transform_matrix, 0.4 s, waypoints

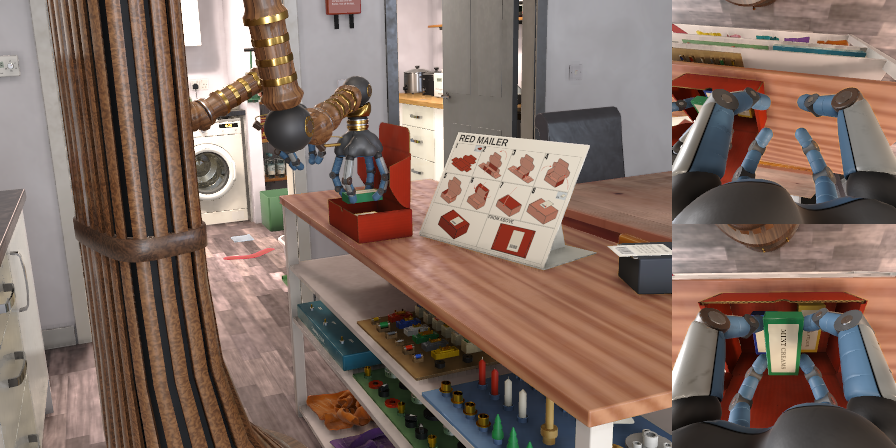R 524 -23 107, 0 0 -100, 90 43 0, 72, tips 0 -47 178, 46 -1 178, 0 45 178, -46 -1 178. L 503 201 180, 16 -19 -97, -47 85 -24, 60, tips 0 40 179, 40 0 179, 0 -39 179, -39 0 179. Base. Camera -727 -1536 512, 59 77 -24, 79 -62 -5
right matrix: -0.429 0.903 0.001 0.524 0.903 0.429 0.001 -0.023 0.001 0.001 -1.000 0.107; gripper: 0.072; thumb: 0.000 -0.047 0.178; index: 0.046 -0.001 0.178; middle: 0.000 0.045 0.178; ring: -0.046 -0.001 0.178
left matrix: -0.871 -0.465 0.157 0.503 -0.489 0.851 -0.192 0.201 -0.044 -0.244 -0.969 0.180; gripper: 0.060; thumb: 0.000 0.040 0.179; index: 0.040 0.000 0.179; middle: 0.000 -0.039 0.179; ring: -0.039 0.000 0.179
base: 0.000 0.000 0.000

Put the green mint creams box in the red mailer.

right matrix: -0.437 0.900 0.001 0.541 0.900 0.437 0.001 -0.026 0.001 0.001 -1.000 0.079; gripper: 0.057; thumb: 0.000 -0.040 0.176; index: 0.037 -0.006 0.175; middle: -0.005 0.036 0.175; ring: -0.037 0.003 0.175
left thumb: 0.000 0.039 0.179; index: 0.039 0.000 0.178
